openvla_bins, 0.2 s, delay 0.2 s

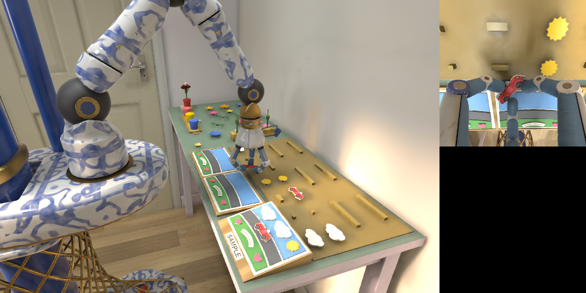R 97 73 855, 4 90 43, -23 43 -88, 28, tips 0 -22 133, 19 11 132, -18 10 132. Base. Camera 470, -3 -90 -44

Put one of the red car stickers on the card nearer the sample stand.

119 133 119 129 154 140 50 128 128 128 128 128 128 128 128 128 128 128 128
